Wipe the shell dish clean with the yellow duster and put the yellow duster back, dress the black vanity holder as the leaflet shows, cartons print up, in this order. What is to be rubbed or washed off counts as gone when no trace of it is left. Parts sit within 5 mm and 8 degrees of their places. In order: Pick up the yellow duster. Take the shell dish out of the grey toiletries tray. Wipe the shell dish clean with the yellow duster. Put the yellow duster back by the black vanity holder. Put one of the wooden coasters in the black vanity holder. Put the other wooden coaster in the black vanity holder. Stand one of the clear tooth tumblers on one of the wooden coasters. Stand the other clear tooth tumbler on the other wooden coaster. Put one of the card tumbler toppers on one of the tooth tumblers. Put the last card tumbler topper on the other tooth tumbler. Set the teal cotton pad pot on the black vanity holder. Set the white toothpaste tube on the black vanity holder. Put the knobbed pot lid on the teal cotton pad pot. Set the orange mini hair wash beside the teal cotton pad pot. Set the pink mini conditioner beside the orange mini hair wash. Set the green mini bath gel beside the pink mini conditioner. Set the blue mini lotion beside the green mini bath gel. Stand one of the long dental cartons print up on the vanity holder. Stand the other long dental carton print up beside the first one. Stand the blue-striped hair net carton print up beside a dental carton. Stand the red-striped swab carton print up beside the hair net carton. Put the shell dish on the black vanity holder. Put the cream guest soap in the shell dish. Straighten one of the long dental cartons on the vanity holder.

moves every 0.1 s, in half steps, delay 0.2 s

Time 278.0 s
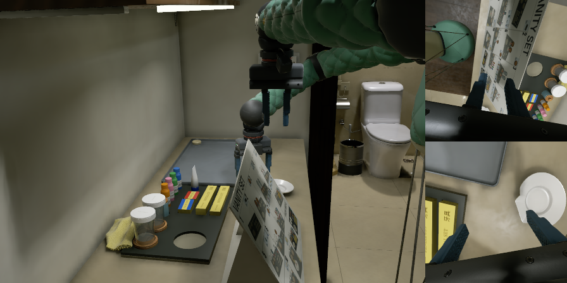C518 R533636574499600500596501529105e610558669 L533562467501600500402501521030e554498343

R576524514499482498500
R548542510500488500500
R525542504
R508530499
hold
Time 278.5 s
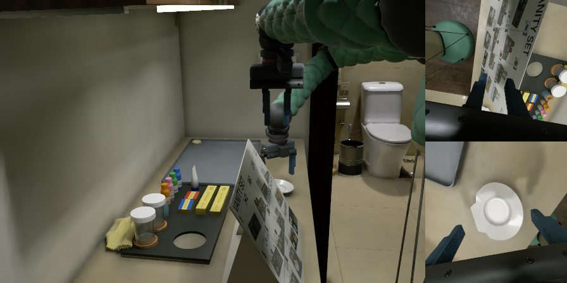C518 R552643578500600500590500544110e624550675 L533562467500600500402501521030e554498343

R501500497
hold
hold
hold
R501498497500500500496
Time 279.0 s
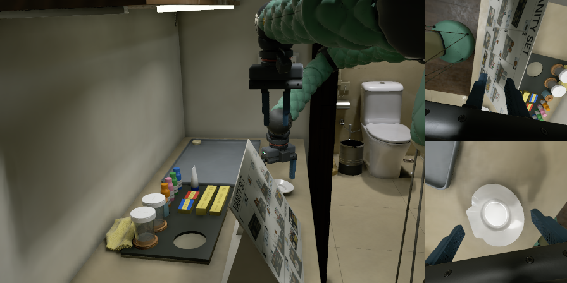C518 R552645578500600500590500544110e623551675 L533562467500600500402501521030e554498343

R503508497
R503518497500500500497
R503520497
R503516497
R502508499502500499500
